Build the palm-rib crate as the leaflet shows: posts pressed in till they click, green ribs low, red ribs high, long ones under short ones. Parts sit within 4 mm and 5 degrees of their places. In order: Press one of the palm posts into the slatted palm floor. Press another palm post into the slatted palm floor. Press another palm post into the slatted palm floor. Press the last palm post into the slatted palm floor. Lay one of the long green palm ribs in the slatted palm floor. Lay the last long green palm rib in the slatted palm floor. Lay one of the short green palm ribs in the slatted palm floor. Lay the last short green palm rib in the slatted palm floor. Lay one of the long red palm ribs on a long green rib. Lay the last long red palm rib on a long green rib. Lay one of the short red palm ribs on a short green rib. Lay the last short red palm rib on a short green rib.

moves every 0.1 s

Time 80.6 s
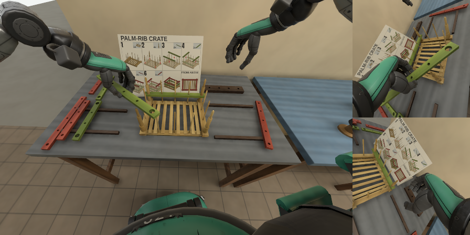C551 R555549356500600500445500584040t514519624i521574625m504574625r488575622l472577609e619532275 L460566328500600500431500427020t516470624i521434625m504435625r488437622l472437609e385544254 E486544

L536504491500484500500
L536503492500484499500
L537503492500485499500
L537503492500485500500
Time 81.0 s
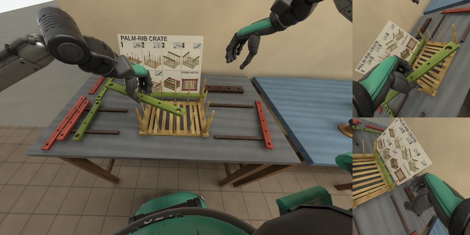C551 R555549356500600500445500584040t514519624i521574625m504574625r488575622l472577609e619532275 L475567324500600500449500414020t516470624i521434625m504435625r488437622l472437609e391544262 E486544

L537503492500484500500
L537504492500484500500e525496526
L536504491500484500500
L536503491500485500500
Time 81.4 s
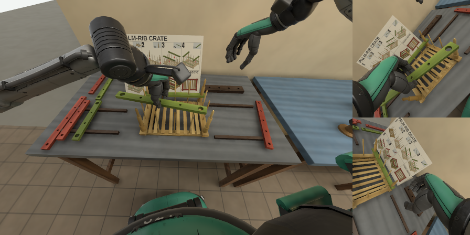C551 R555549355500600500445500584040t514519624i521574625m504574625r488575622l472577609e619532275 L490569320499600500471500404020t516470624i521434625m504435625r488437622l472437609e402543273 E486544

L534503492500485499500t499476491
L527502494500488499500
L519502495500492500500
L511501497500495500500
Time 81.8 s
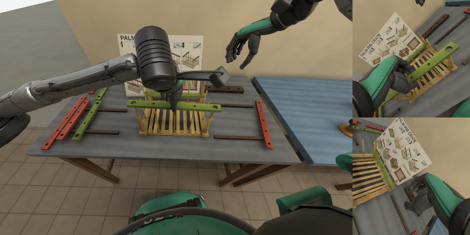C551 R555549355500600500445500584040t514519624i521574625m504574625r488575622l472577609e619532275 L501570318500600500486500401020t515470624i521434625m503435625r488437622l472437609e414543281 E486544

L506500499
hold
hold
hold
L501501501499498501500
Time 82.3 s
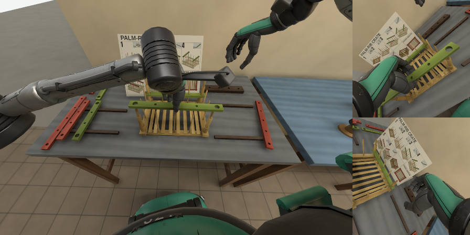C551 R555549356500600500445500584040t514519624i521574625m504574625r488575622l472577609e619532275 L502570318500600500487500401020t515470624i521434625m503435625r488436622l472437609e416542281 E486544

L501504503498496501500
L501510503
L500516501
L499519500500499500500
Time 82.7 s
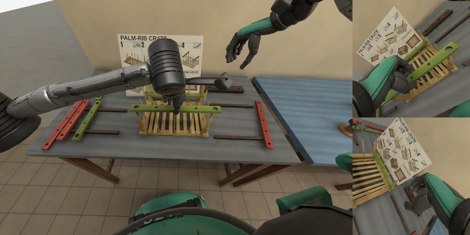C551 R555549355500600500445500584040t514519624i521574625m504574625r488575622l472577609e619532275 L502574319499600499490498400020t515470624i521434625m503435625r488436622l472437609e418544282 E486544

L499517499
L500510500
R500500500
L500508499
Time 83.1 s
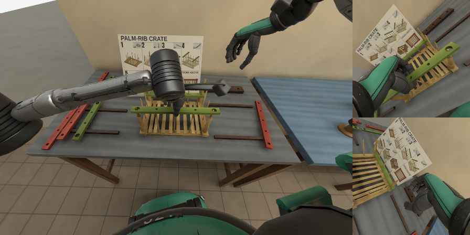C551 R555549356500600500445500584040t514519624i521574625m504574625r488575622l472577609e619532276 L502577320499600499491499400020t515470624i521434625m503435625r488436622l472437609e417546282 E486544

hold
L500506499
L500498499
L500489499e501491502
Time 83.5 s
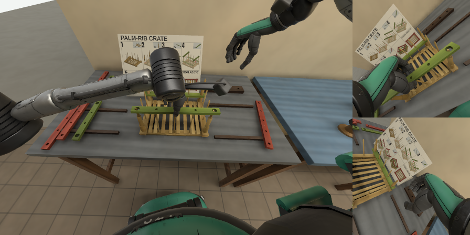C551 R555549355500600500445500584040t514519624i521574625m504574625r488575622l472577609e619532275 L502577319499600499491499400020t515470624i521434625m503435625r488436622l472437609e418546282 E486544

L500483500
L500481500
L500487499
L500493500
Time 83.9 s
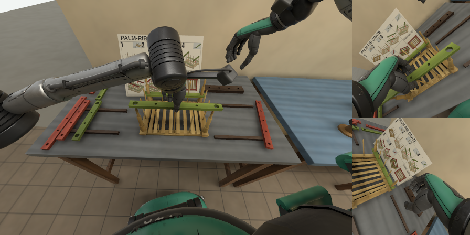C551 R555549356500600500445500584040t514519624i521574625m504574625r488575622l472577609e619532275 L502570319499600499491498400020t515470624i521434625m503435625r488436622l472437609e418542282 E486544

L500497500
hold
hold
hold
L498501500501501500500
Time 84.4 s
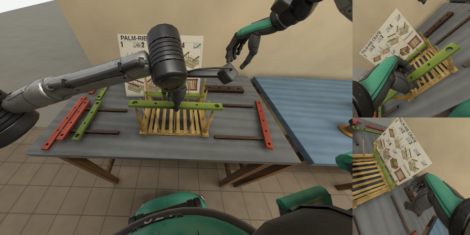C551 R555549355500600500445500584040t514519624i521574625m504574625r488575622l472577609e619532275 L502570319499600499491499400020t515470624i521434625m503435625r488436622l472437609e418542282 E486544

L497504500502501499500
L497511500
L499516500
L500519499
